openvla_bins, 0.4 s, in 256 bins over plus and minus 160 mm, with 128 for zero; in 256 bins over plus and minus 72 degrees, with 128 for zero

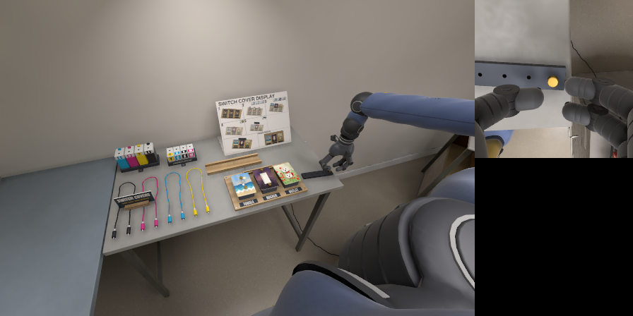R 477 55 1007, 0 72 69, 99 -12 13, 20, tips 0 -22 159, 15 20 160, -15 20 160. Base. Head -32 43. Camera 1635, 0 -73 -69

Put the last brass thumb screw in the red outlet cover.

127 140 138 128 128 128 33 128 128 128 128 128 128 128 128 128 128 128 128 128 128
